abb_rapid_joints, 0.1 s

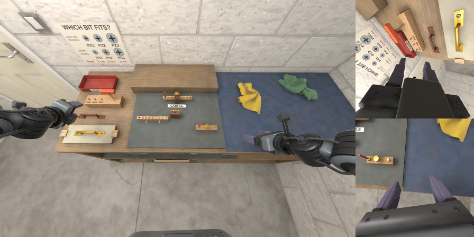R joints 154 98 -147 144 -77 -16 -55, 372 -348 171, 46 10 -88, 20 -98 0, 70. L joints 47 80 -33 126 -83 -34 3, 491 440 235, 64 22 -73, -68 60 -41, 44. Torso joints 593. Base. Head -1 65. Camera 221 -1 685, 43 -1 -90, -2 -100 0
T_ROB_R: MoveAbsJ [153.7,97.5,-146.8,143.8,-76.6,-15.8,-54.6], vmax, fine, tool0;
T_ROB_R: g_MoveTo 70.0;
T_ROB_L: MoveAbsJ [46.9,79.6,-32.9,126.5,-83.1,-34.2,3.0], vmax, fine, tool0;
T_ROB_L: g_MoveTo 43.8;
Set_torso [593.4];
Set_base [0.0,0.0,0.0];
Set_head [-1.3,64.6];

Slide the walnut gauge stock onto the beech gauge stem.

T_ROB_R: MoveAbsJ [151.6,93.9,-147.9,143.8,-72.8,-17.2,-52.4], vmax, fine, tool0;
T_ROB_L: MoveAbsJ [47.6,78.9,-34.8,126.2,-82.9,-34.9,3.8], vmax, fine, tool0;
Set_torso [596.2];
Set_base [0.0,0.2,0.0];
